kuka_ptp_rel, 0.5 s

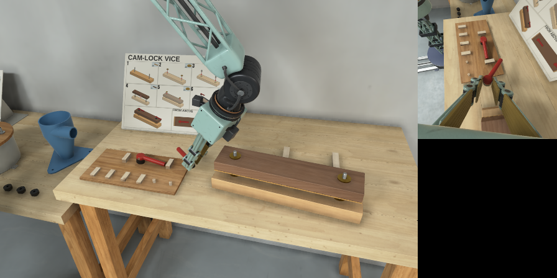R joints -24 61 84 22 60 30, 689 416 895, -47 14 -87, 34 94 -3, 29. Torso joints 242. Camera 975 -330 1490, -25 80 -55, 96 27 -4

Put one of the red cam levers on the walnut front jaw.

PTP_REL {A1 2.71, A2 -5.93, A3 -1.11, A4 1.23, A5 -6.19, A6 25.24}
GRIP(19.3)
